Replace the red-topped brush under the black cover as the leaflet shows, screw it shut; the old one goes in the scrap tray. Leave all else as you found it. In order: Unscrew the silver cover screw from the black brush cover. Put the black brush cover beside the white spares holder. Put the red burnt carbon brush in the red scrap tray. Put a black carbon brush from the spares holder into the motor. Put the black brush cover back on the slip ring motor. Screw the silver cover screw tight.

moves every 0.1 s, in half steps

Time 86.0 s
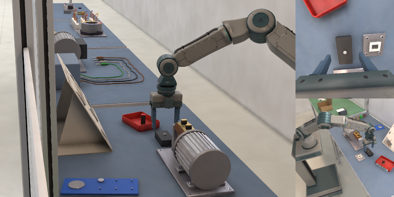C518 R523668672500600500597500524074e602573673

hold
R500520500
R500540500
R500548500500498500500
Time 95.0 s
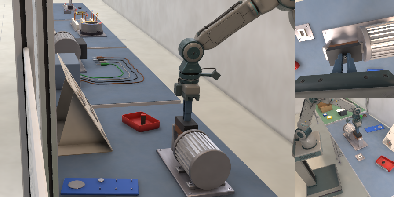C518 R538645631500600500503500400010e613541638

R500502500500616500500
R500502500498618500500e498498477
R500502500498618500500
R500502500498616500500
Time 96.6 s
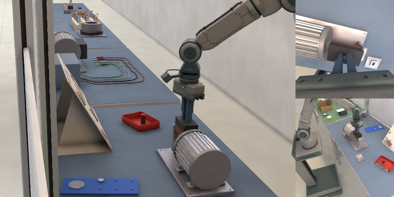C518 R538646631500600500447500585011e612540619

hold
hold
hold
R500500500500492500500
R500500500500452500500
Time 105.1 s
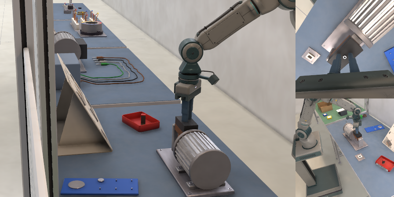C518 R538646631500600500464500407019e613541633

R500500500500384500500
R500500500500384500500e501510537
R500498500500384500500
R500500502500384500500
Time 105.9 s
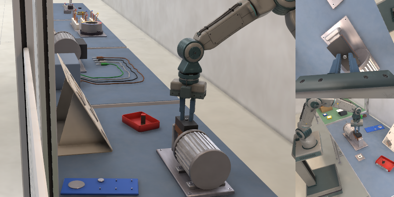C518 R538645631500600500598500481019e613545648

R500500500500384500500
R500500500500384500500
R500500500500384502500e499524545
R500500500500384502500
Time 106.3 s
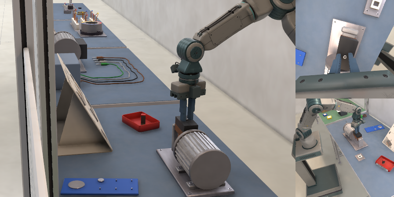C518 R538645631500600500578500563019e613550657

R500500500500384500500
R500500498500384500500
R500500500500392500500
R502500500500432500500
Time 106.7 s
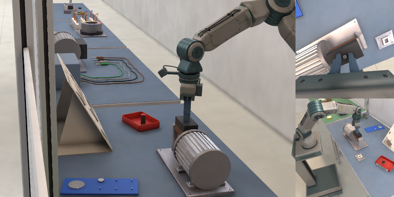C518 R538645631500600500508500600019e612556666

hold
hold
hold
R500500502500500500481
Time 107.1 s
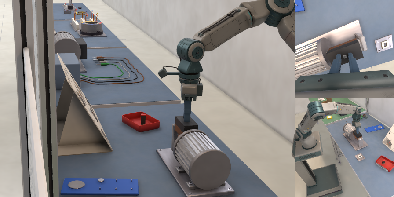C518 R538645631500600500504500600019e612557666

hold
R500502500
hold
R500502500500508500500e499504504
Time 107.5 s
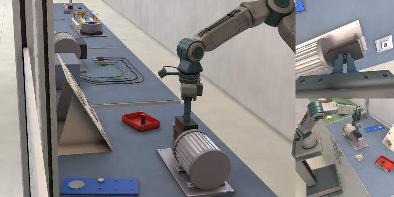C518 R538645631500600500505500600010e612557666

R500502500500548500500
R500502500500592500500
R500502500500614500500
R500502500500618498500
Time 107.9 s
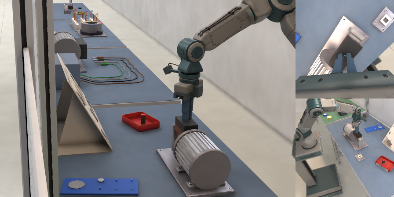C518 R538645631500600500557500582010e613552661

R500502500500616498500
R500502500500616500500e501478461
R500502500500616500500
R500502500500616498500
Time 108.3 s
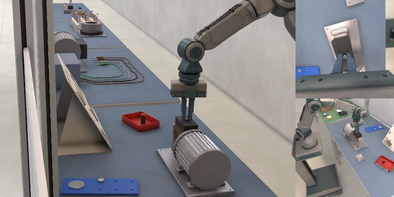C518 R538645631500600500600500498010e614547652

R500502500500616498500
R500502500500616498500
R500502500500616500500
R500502500500616500500e499490469
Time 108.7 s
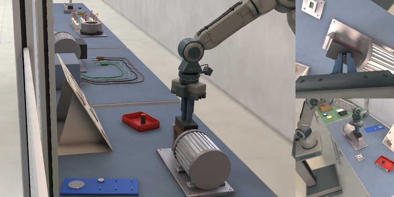C518 R538645631500600500562500422010e613543643

R500502500500616500500
R500502500500616498500
R500502500500616498500
R500502500500616500500
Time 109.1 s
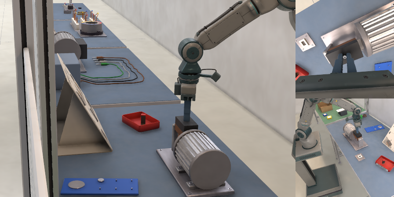C518 R538645631500600500491500400010e613541636

R500502500500616500500
R500502500500616500500e498496477
R500502500500616500500
R500502500498616500500
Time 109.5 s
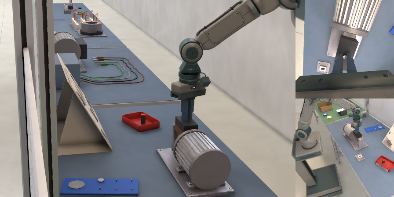C518 R538645631500600500412500453010e613540630

R500502500498616500500
R500502500500616500500
R500502500500616500500
R500502500500616500500
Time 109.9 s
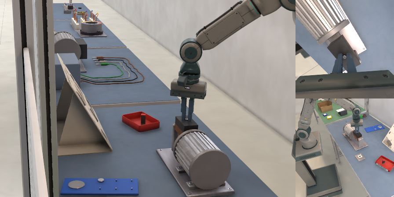C518 R538645631500600500407500537010e612539624

R500502500500616498500
R500502500500608498500e497500481
R500502500500568500500
hold
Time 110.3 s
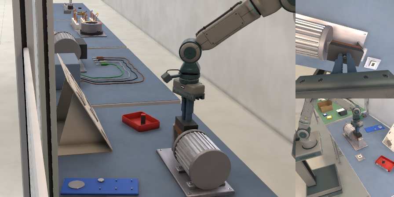C518 R538646631500600500447500585010e612539619

hold
R500502500500500500500
hold
hold
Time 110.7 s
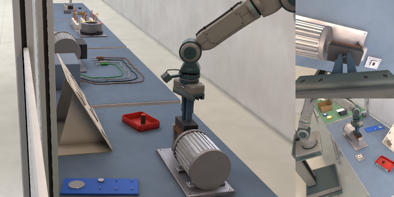C518 R538646631500600500448500585010e612539619

R500502500500498500510
hold
hold
hold
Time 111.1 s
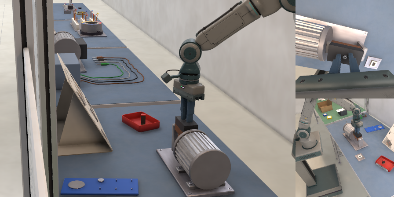C518 R539646631500600500447500585020e612539619

R500500500500490500500
R500500500500450500500
R500498500500408500500
R500498500500388500500
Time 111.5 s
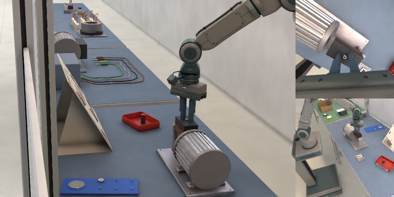C518 R538646631500600500415500552020e612539622

R500500500500384500500
R500500500500384500500
R500500500500384500500
R500500500500384500500e504502534
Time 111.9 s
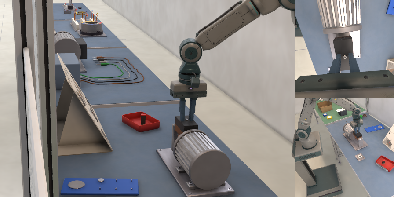C518 R538646631500600500405500468020e612540627

R500500500500384500500
R500500502500384500500
R500500500500384500500
R500500500500384500500
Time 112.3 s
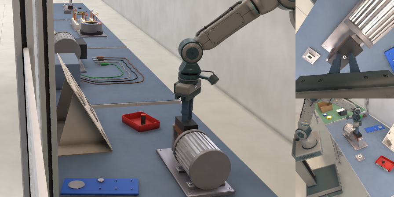C518 R538646631500600500464500407020e613541633

R500500500500384500500
R500500500500384500500
R500500500500384500500e503510538
R500500500500384500500
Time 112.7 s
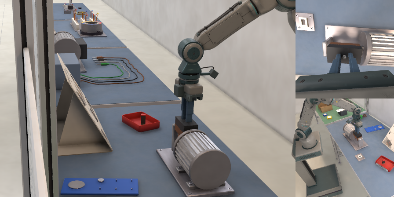C518 R538646631500600500548500412020e613542640

R500500502500384500500
R500500500500384500500
R500500500500384500500
R502498500500384500500e502518544
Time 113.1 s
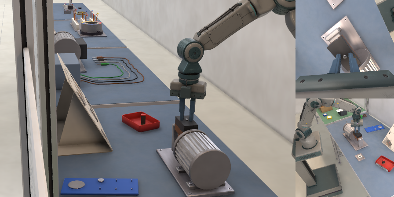C518 R538645631500600501598500481020e613545648

R500500500500384500500
R500500500500384500500
R500500500498384501500
R502500500498384500500
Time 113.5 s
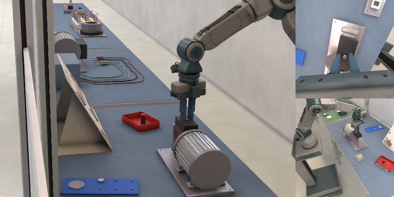C518 R538645631500600500584500554020e613550657

R500500500500384500500
R498500500500384502500e495534544
R500500500500392502500
R502500500500434500500
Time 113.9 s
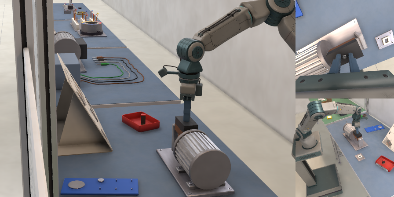C518 R538645631500600500508500600020e613556666

R500500498500476500500
hold
hold
R500500502500502500480
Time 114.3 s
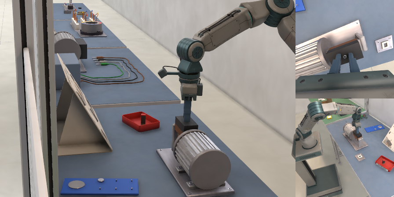C518 R538645631500600500504500600020e612557667

hold
R500500500
hold
R500502500500508500500
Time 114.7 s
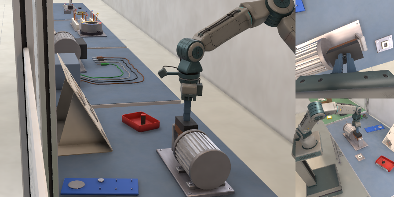C518 R538645631500600500505500600009e612557667

R500502500500548500500
R500502500500592500500
R500502500500612498500e503472464
R500502500500616498500
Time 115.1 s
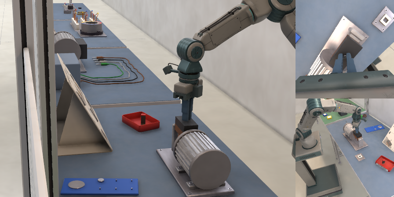C518 R538645631500600500566500575009e613552661

R500502500500616498500
R500502500500616500500
R500502500500616500500
R500502500500616498500e501482463
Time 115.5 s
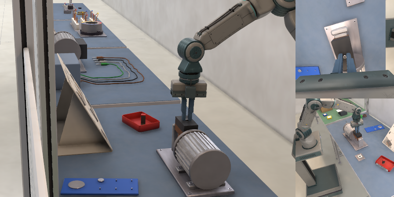C518 R538645631499600500600500497009e614547652

R500502500500616498500
R500502500500616498500
R500502500500616498500
R500502500500616498500
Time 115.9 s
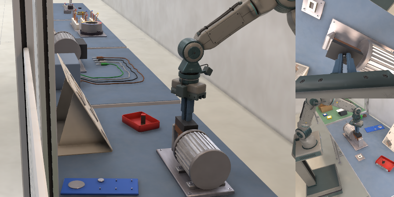C518 R538645631500600500562500422009e613543643

R500502500500616500500e499490469
R500502500500616500500
R500502500500616500500
R500502500500616498500
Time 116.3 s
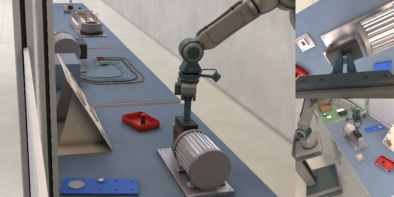C518 R538645631500600500480500402009e613541636

R500502500500616498500
R500502500500616500500
R500502500500616500500e499496477
R500502500500616500500
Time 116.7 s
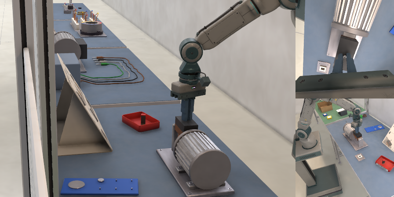C518 R538645631500600500412500453009e613540630

R500502500500616500500
R500502500500616500500
R500502500500616500500
R500502500500616500500
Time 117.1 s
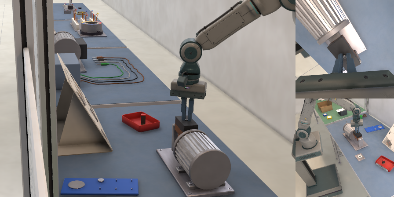C518 R538645631500600500407500537009e612539623

R500502500500616500500
R500502500498608500500e496500483
R500502500500568500500
R500502500500524500500
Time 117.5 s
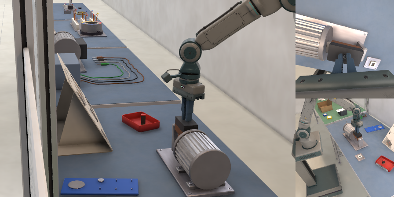C518 R538645631500600500447500585009e612539619

hold
hold
R500502500500498500510
hold
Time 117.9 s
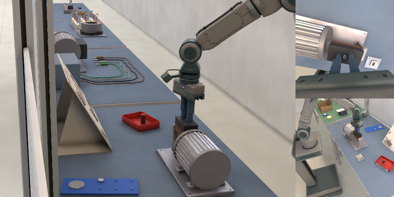C518 R538646631500600500447500585019e612539619

hold
hold
R500500500500474500500
R500500500500428500500
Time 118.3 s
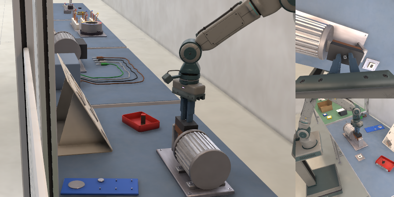C518 R538646631500600500435500576019e611539620

R500498502500394500500
R500498502500384500500
R500500500500384500500
R500500498500384500500
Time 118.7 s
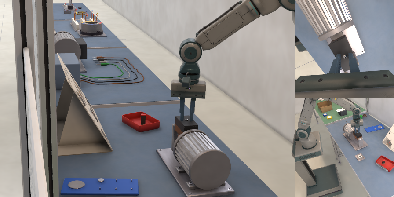C518 R538646631500600500400500500019e612540625

R500500500500384500500e504502532
R502500500500384500500
R501500502500384500500
R500500500500384500500
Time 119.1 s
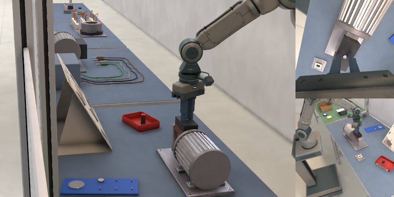C518 R538646631500600500436500423019e613540631

R500500500500384500500
R500500500500384500500e503508536
R500500500500384500500
R500500500500384502500
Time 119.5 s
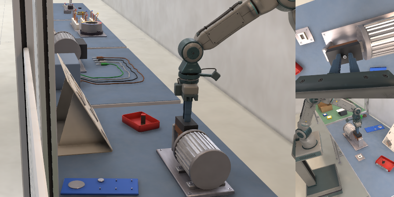C518 R538645631500600500517500402019e613542638

R500500500500384500500
R500500500500384500500
R500500500500384500500
R500500500500384500500e500514541
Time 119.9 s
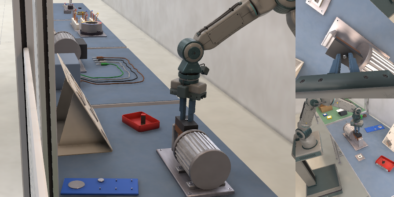C518 R538646631500600500587500450019e613544645

R500500500500384502500
R500500502500384502500
R500500500500384500500
R500500498500384500500e498526543
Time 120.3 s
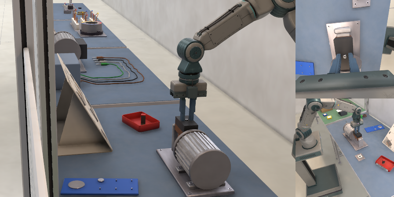C518 R538645631500600500594500535019e613548653

R500500500500384500500
R501500502500384500500
R500500500500384502500
R500500498500384502500e495534544
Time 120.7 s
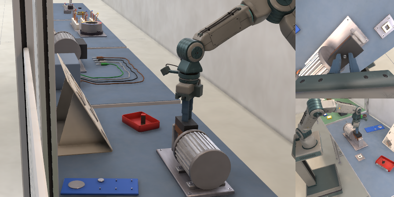C518 R538645631500600500533500594019e613553662

R500500500500410500500
R500500500500456500500
hold
hold
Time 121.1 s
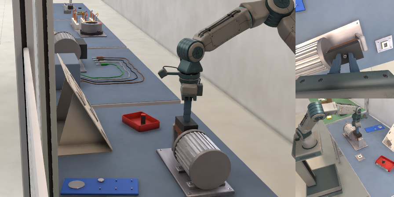C518 R538645631500600500503500600019e612557667

hold
R500500502500500500481
R500500500
hold
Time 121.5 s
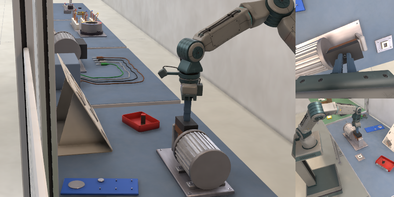C518 R538645631500600500503500600010e612557667

hold
R500500500500528500500
R500502500500574500500
R500502500500604500500
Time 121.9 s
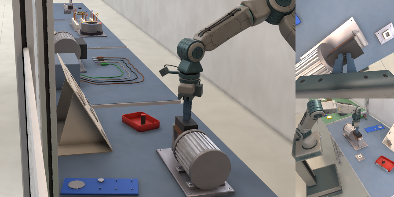C518 R538645631499600500539500592009e613555664

R500502500500614498500
R500500500500616498500
R500500500500616500500e501476461
R500500500500616500500
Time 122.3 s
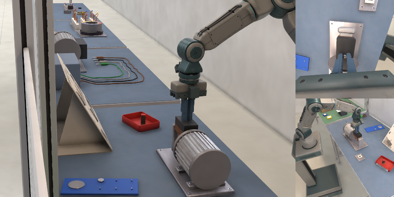C518 R538645631500600500595500530009e613549655

R500500500500616498500
R500500500500616498500
R500500500500616498500
R500500500500616500500
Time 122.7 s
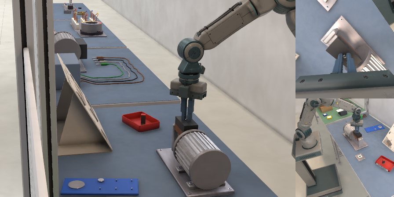C518 R538645631500600500584500446009e613544646

R500500500500616500500e499488469
R500500500500616500500
R500500500500616498500
R500500500500616498500
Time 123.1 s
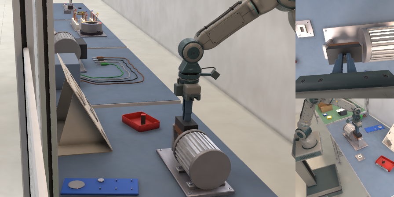C518 R538645631500600500523500403009e613542639

R500500500500616500500
R500500500500616500500
R500500500500616500500e500496475
R500502500500616500500
